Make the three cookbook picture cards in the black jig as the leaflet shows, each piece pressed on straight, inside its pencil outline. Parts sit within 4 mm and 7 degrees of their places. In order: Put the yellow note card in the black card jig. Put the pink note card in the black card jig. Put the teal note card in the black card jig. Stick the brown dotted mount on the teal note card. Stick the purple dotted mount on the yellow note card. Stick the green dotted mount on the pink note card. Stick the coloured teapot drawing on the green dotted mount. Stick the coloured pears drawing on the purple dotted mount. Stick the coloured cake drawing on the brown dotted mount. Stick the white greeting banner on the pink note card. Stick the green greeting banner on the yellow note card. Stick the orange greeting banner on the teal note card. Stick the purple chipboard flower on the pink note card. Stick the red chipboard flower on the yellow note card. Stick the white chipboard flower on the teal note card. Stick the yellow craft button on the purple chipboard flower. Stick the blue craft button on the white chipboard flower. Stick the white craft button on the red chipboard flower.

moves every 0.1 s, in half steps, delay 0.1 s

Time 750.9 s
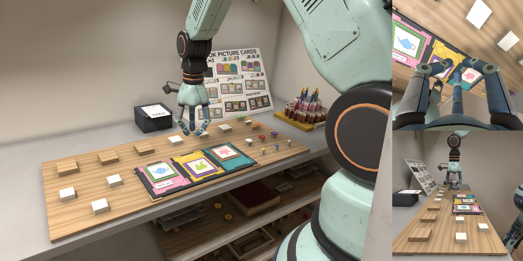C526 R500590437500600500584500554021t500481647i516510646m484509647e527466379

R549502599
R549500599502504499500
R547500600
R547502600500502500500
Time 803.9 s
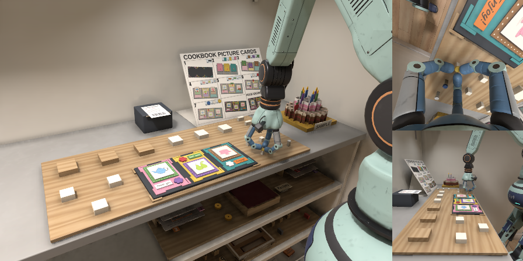C526 R556608437500600500451500587015t500483632i513508631m487507631e561468398

hold
Rt500505501
Rt500505500i496498500m504498500
Rt500505500i496498500m504498500
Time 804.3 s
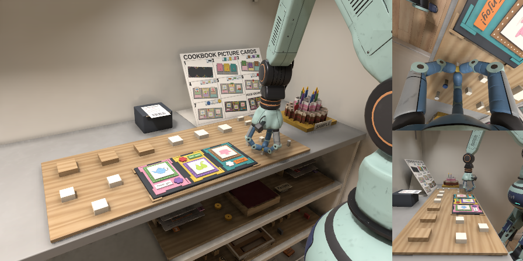C526 R556608437500600500451500587008t500488633i510506632m489506632e561468398

Rt500503500i499500500m499500500
Rt500502498i497498497m503498497
Rt500504496i494496495m506496495
Ri493495494m507496495
hold
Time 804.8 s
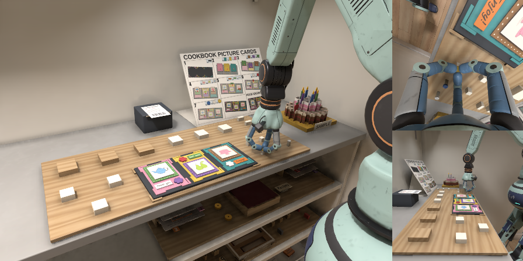C526 R556608437500600500451500587007t500489633i510506633m489506633e561468398

Rt500505496
hold
hold
R500496500
